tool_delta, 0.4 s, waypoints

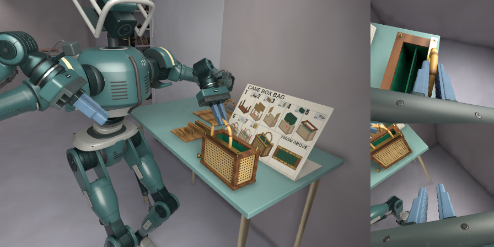R -186 203 497, 70 71 7, 12 -1 -99, 17. L 136 314 749, 33 76 -56, -86 0 -50, 11. Base. Camera 1321, 1 40 92, 100 -2 0

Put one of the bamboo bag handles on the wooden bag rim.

R500500500 L494500506500500500489 B500500500
